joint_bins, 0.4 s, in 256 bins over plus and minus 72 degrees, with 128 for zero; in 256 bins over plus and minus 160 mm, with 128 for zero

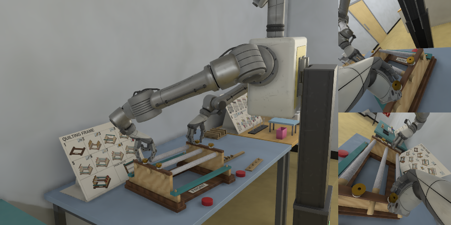R joints 29 71 -64 117 58 -31 1, 514 -296 178, 0 -2 -100, 58 82 -1, 31, tips 15 27 134, 25 74 135, 7 74 135, -11 45 69. L joints 63 26 -69 65 107 -80 -94, 618 66 182, 0 1 -100, 72 69 0, 31, tips 15 -27 135, 26 -74 135, 7 -74 135, -11 -44 70. Torso joints 930. Base. Camera -211 1291 739, 48 -85 -22, -87 -49 -3

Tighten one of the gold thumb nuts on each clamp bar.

147 121 127 107 204 94 19 75 128 128 128 128 128 128 128 128 128 128 127 129 120 146 122 162 108 174 200 76 128 128 128 128 128 128 128 128 128 128 128 128 128 128 128 128
